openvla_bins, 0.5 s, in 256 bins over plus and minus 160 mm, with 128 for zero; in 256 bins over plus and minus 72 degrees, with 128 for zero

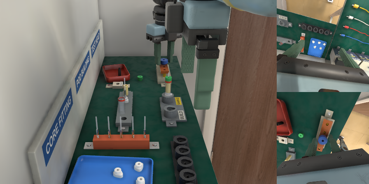R 85 -107 957, 1 89 45, 87 -23 43, 36. L 83 -17 431, 1 89 46, 1 46 -89, 110. Base. Camera 1206, -1 -89 -46

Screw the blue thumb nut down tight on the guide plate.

128 128 128 127 34 79 84 128 128 128 128 128 128 255 128 128 128
